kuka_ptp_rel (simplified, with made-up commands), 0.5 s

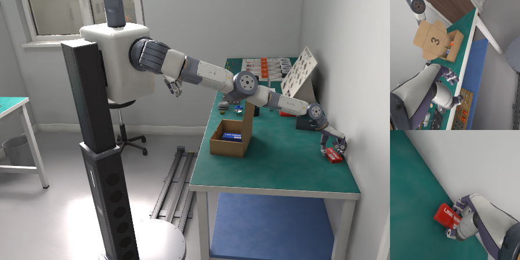R joints 59 28 -22 5 12 -32 17, 660 -609 18, -11 -18 -98, 84 -55 1, 45, tips 15 14 124, 24 75 125, 7 71 126, -10 40 66, -21 39 60. L joints 50 68 -70 126 82 -46 -45, 410 175 167, 25 0 -97, 1 100 0, 36, tips 15 -21 125, 24 -72 126, 6 -73 126, -10 -40 67, -22 -39 60. Torso joints 788. Base. Camera -537 -1214 764, 55 71 -44, 78 -63 -6

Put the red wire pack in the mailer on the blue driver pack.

R: PTP_REL {A1 0.06, A2 -0.04, A3 -0.04, A4 -0.06, A5 -0.06, A6 -0.01, A7 0.07}
R: GRIP(40.5)
R: SET_thumb({thumb_x 0.0, thumb_y 2.1, thumb_z 0.0})
R: SET_index({index_x 0.0, index_y -6.6, index_z 0.0})
R: SET_middle({middle_x 0.3, middle_y -1.7, middle_z 0.0})
L: PTP_REL {A1 -0.06, A2 0.14, A3 0.00, A4 0.03, A5 0.10, A6 0.12, A7 -0.15}
L: GRIP(36.4)
